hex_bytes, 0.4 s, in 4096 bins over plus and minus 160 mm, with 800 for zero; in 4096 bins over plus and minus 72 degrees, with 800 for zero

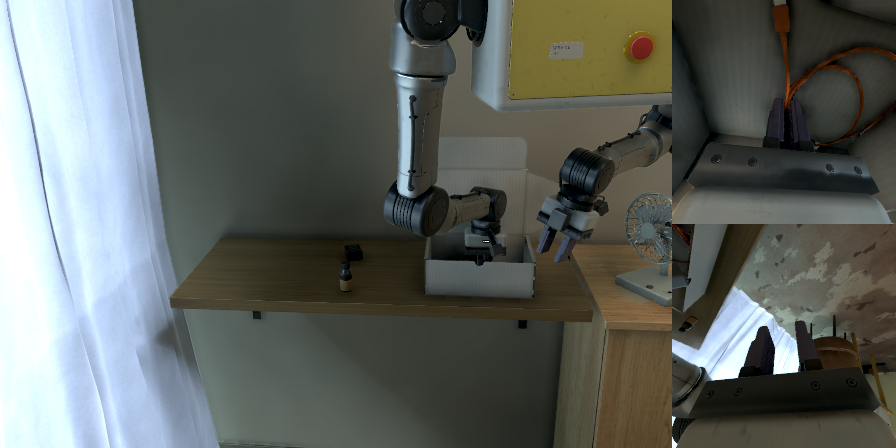R 411 505 1194, -29 96 7, 67 25 -70, 28. L 335 658 1452, 0 100 0, -99 0 15, 6. Base. Camera 683, -1 34 94, 100 4 0

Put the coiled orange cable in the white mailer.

800800800800800800B28800800800800800800C93800800800
